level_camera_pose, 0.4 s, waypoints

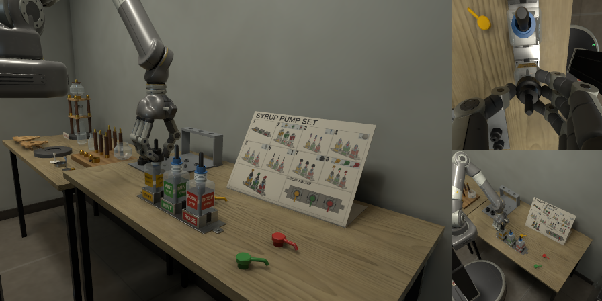R -203 227 903, 0 100 -1, -78 -1 -62, 39, tips 0 -29 176, 30 22 177, 0 34 179, -30 22 176. Base. Camera 381, 1 23 97, 100 -3 0
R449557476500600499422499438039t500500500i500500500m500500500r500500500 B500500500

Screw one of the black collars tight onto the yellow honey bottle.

R449557476500600500424500435039t500499500m500501500r500501500
